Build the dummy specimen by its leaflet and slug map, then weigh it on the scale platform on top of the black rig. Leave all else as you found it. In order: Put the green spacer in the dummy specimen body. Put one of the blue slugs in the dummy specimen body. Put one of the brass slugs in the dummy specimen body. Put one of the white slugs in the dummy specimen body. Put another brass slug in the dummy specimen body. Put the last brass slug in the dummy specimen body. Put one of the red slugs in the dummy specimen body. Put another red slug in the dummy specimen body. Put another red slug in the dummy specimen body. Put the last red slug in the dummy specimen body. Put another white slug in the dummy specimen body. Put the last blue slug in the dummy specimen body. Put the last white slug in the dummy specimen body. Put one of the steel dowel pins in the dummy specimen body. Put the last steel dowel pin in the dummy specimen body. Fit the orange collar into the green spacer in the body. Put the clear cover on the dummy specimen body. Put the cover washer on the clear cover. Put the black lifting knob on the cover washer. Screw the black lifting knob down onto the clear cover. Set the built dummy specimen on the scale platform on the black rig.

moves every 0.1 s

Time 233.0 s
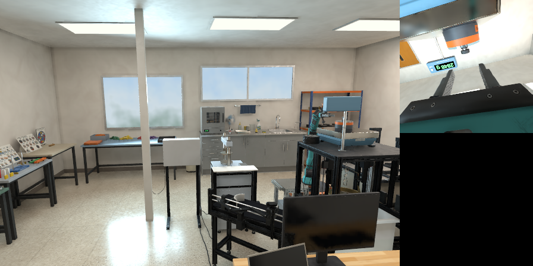C509 R847558864513500401599500513057

hold
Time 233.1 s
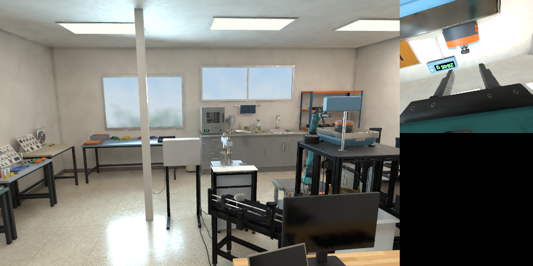C509 R847558864513500401599500513057

done
